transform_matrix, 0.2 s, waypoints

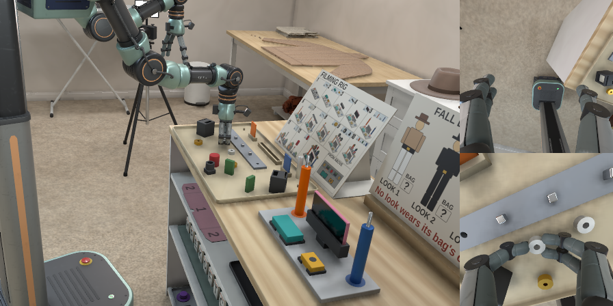R 533 -207 13, -1 -1 -100, -60 -80 1, 15, tips 0 -18 128, 12 15 130, -12 14 130. L 567 184 217, 0 0 -100, 0 -100 0, 126, tips 0 75 145, 12 -74 147, -12 -74 147. Base. Camera -387 -1374 643, 58 71 -41, 79 -60 8
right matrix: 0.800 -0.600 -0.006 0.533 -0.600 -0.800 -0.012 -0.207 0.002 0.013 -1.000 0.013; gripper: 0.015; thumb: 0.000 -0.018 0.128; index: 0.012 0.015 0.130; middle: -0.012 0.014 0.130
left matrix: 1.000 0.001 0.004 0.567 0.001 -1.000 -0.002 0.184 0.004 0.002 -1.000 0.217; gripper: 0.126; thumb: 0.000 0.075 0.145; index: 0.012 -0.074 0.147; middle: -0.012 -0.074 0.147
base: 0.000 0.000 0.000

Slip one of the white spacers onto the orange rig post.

right matrix: 0.793 -0.609 -0.003 0.529 -0.609 -0.793 -0.006 -0.229 0.001 0.007 -1.000 0.033; gripper: 0.001; thumb: 0.000 -0.014 0.126; index: 0.012 0.009 0.128; middle: -0.012 0.010 0.129
left matrix: 1.000 0.001 -0.002 0.567 0.001 -1.000 0.002 0.184 -0.002 -0.002 -1.000 0.217
base: 0.000 -0.001 0.000
